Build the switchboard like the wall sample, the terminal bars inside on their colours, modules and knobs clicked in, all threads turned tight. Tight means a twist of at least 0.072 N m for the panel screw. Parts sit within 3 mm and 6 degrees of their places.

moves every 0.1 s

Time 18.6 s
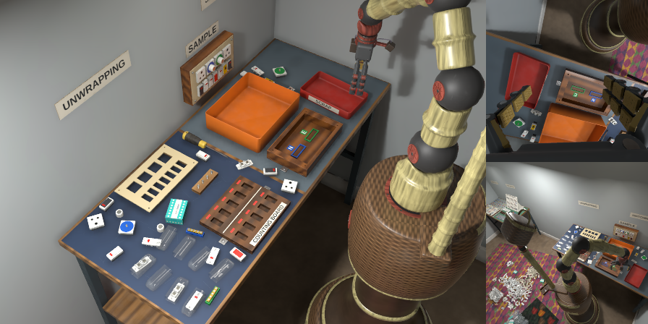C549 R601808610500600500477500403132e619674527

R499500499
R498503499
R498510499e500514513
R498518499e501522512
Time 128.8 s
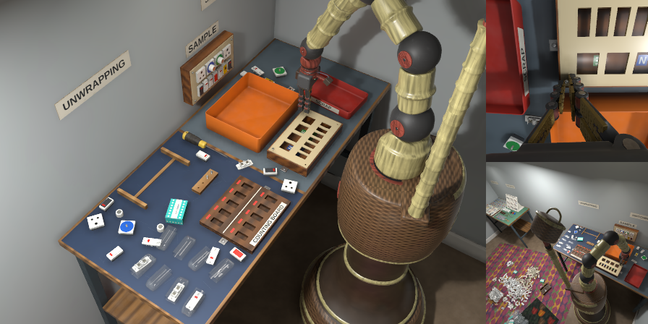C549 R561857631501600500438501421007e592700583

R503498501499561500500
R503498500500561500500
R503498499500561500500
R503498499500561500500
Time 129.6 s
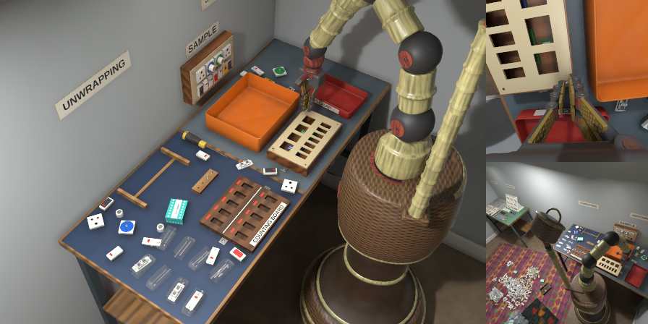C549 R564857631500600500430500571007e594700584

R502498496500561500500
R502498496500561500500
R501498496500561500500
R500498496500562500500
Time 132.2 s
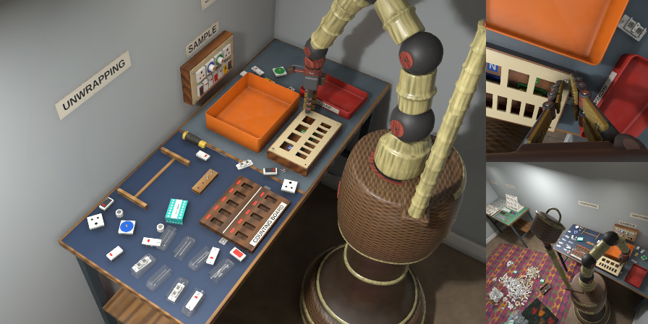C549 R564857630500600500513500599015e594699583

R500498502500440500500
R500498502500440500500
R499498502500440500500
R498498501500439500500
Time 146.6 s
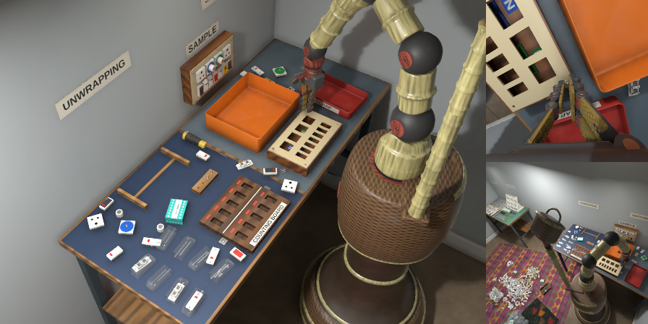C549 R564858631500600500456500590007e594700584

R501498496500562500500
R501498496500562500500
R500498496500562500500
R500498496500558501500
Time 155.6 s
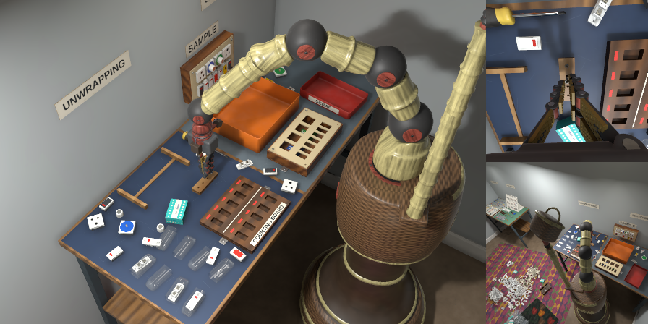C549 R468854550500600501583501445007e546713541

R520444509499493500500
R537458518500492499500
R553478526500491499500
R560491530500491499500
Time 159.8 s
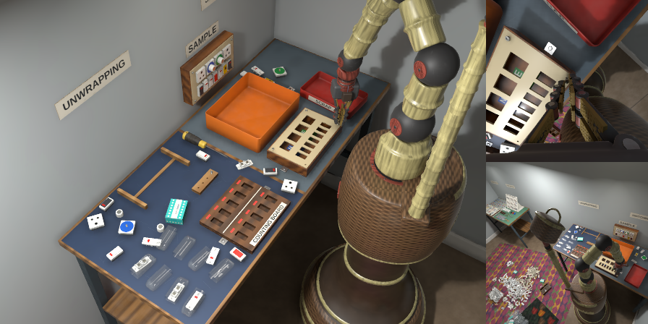C549 R591854610500600500600500508007e609690569

R501504499
R501505499
R501504499
R501504499
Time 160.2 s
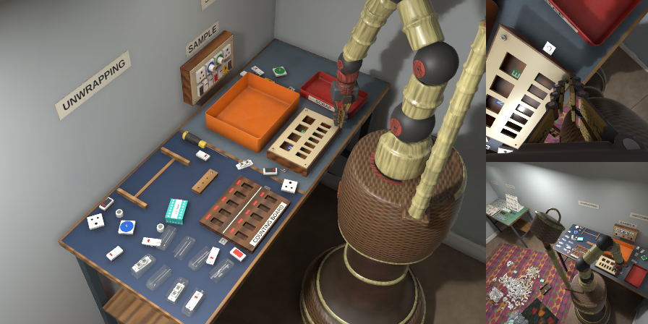C549 R591856609500600500600500508008e608692571

R501502499
hold
hold
R500500499500514500500
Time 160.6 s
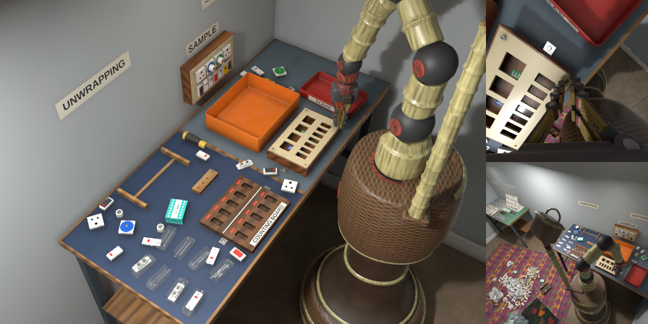C549 R591857609500600500600500508007e608692571

R499500499500529500500
R499500500500545500500
R498500500500554500500
R498500500500560500500
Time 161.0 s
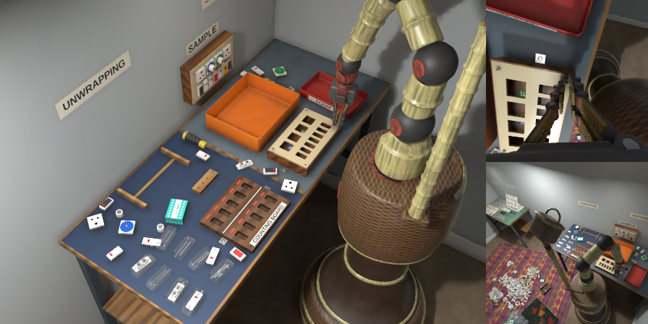C549 R590857610500600500590500456007e608692572

R498500501500561500500
R498500501500561501500
R499500502500561501500
R499500502500561500500
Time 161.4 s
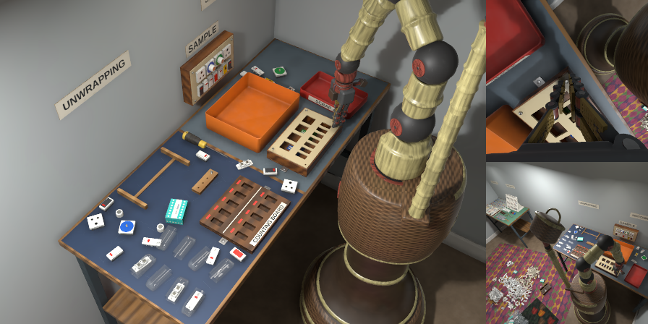C549 R589857611500600500527500404007e607693572

R499500502500561500500
R500500502500561500500
R500500502501561501500
R501500502501561501500
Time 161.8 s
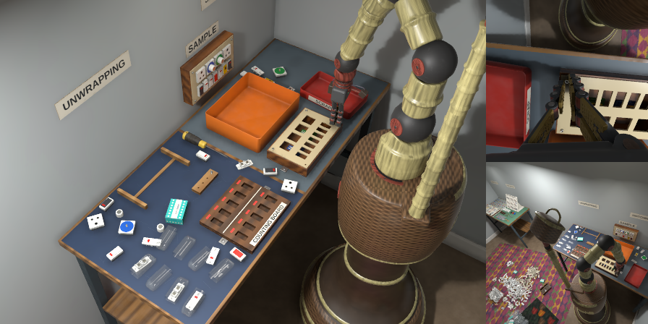C549 R589857612501600500447500415007e607693573

R501500502501560501500
R502500502500561500500
R502500501500561500500
R502500501501561501500
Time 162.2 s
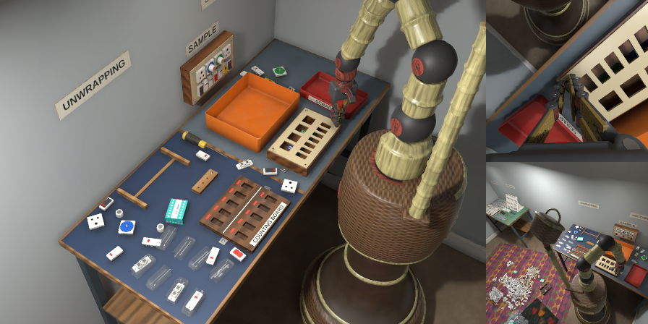C549 R590857613501600499402501482007e607693574

R502500500501561501500
R502500500501561500500
R502500499501561500500
R502500499501561500500
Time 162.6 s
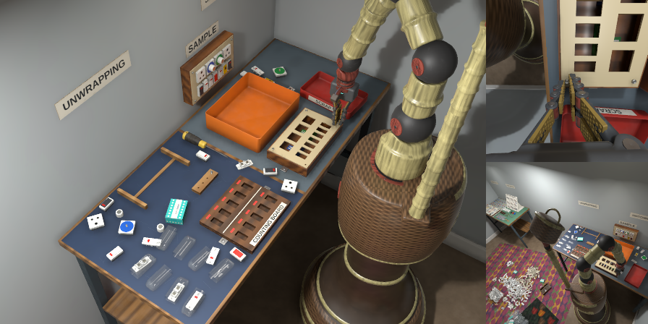C549 R591857612501600499420501560007e608693574

R502500498501561501500
R501500498501561501500
R501500498501561500500
R501500498500561500500
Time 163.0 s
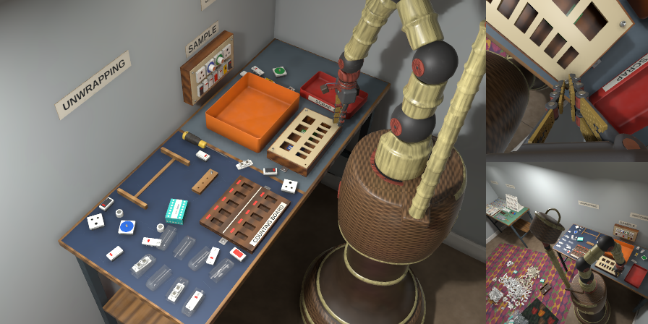C549 R592857611500600500491500600007e609692573

R500500498500561500500
R500500498501561500500
R499500498501557500500
R500500499500538500500
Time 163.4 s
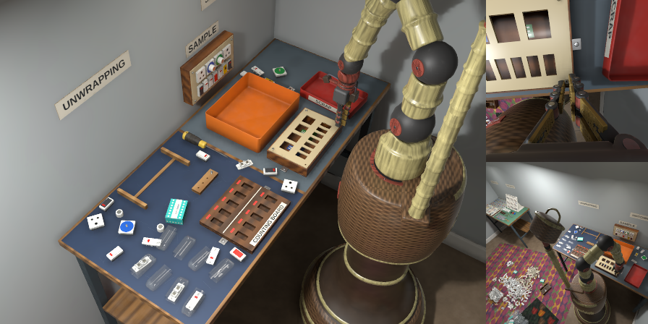C549 R592857610500600500567500574007e609692572

R500500500500517500500
R501500500
hold
hold
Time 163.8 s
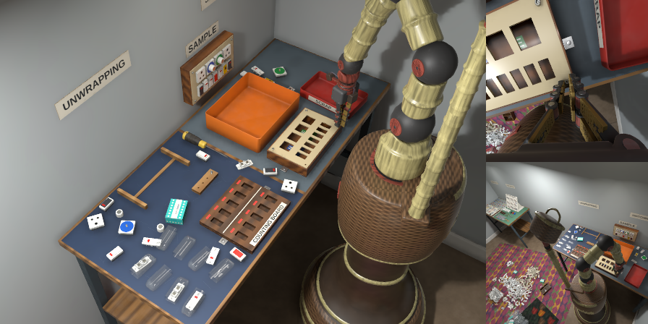C549 R592857610500600500577500564007e609692572

R501499500
hold
hold
hold
R501499500500500500510
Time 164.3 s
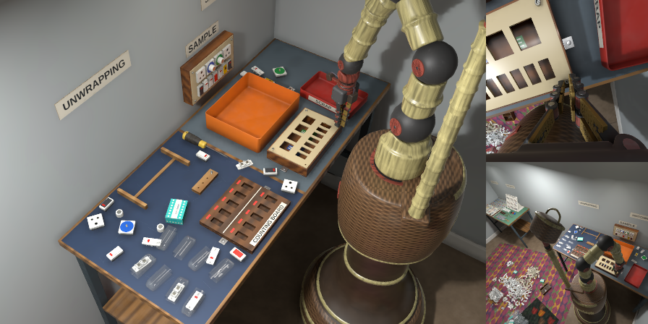C549 R592857610500600500577500564007e609692572

R501499500500500500508
hold
R501500500
hold
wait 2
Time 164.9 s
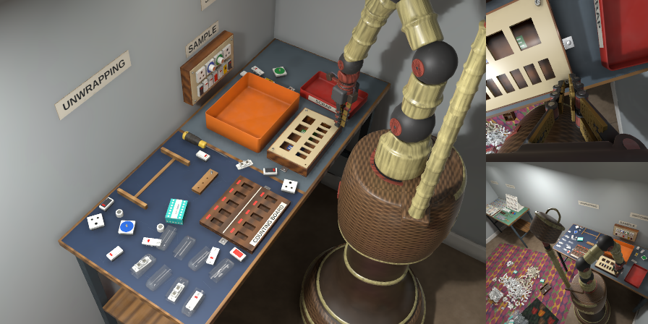C549 R592857610500600500577500564007e609692572

hold
hold
hold
R501498499
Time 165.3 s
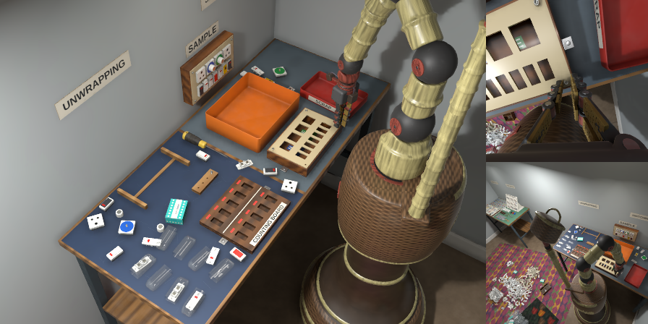C549 R592857610500600500577500564016e608692573

R501498499
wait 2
R501498499501494500500
R501498500501478500500
R501498501500462500500
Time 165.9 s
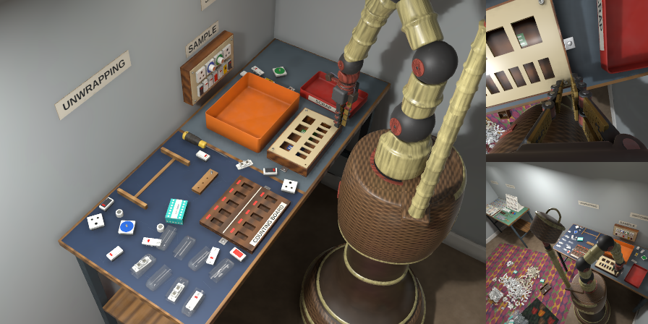C549 R592857610500600500569500572016e609692572

R502498502500449500500
R501498502500443500500
R501498502500440500500
R500499502500440500500
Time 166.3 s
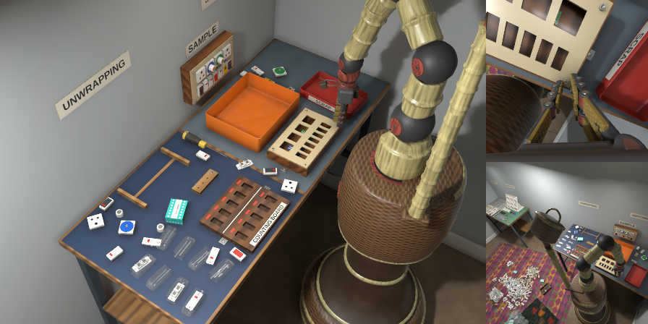C549 R592857611500600500501500600016e609692573

R500499502500439500500
R499499501500439500500
R498498501500439500500
R498498500500440500500
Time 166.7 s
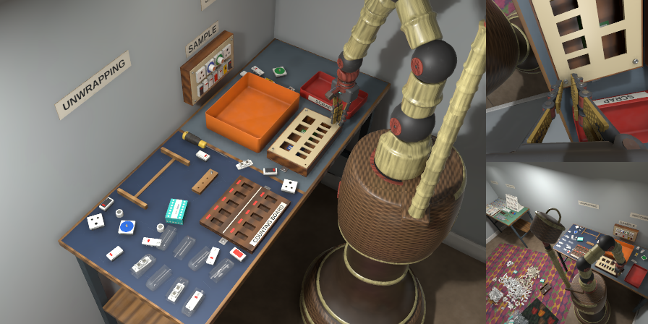C549 R591857612500600500426500567016e608693574

R498498500500440500500
R497499499500440500500
R497499499500439500500
R497499498500439500500
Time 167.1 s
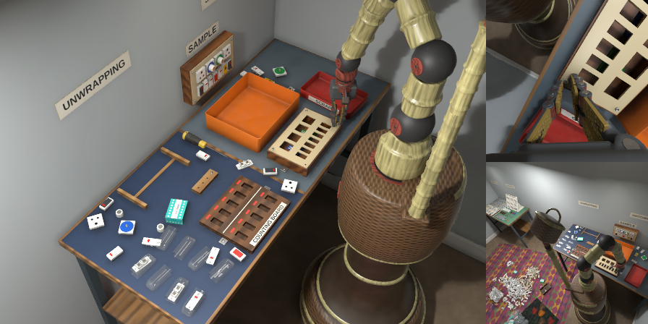C549 R590857613500600500400500490016e607693574

R498498498500440500500
R499498497500440500500
R499498496500440500500
R499499496500439500500
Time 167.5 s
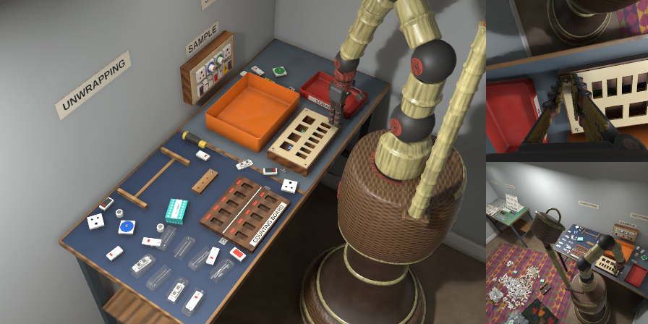C549 R589857612501600500440500420016e607693573

R500499496500439500500
R501499496500439500500
R501498495500440501500
R502498495500440501500
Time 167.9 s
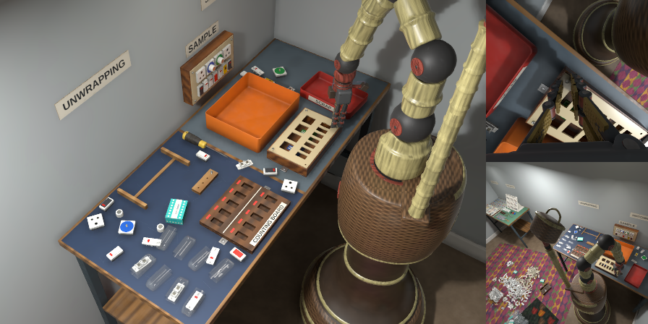C549 R589857611500600500520500402016e607692573

R503498496501440500500
R503499497501439500500
R503499497500439500500
R504499498500439500500
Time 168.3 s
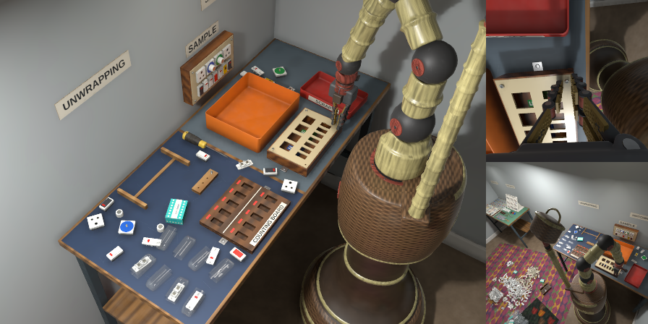C549 R590857610500600500586500449016e607692572

R504499499500440500500
R504499499500448500500
R502498499500470500500
R501498499501489500500
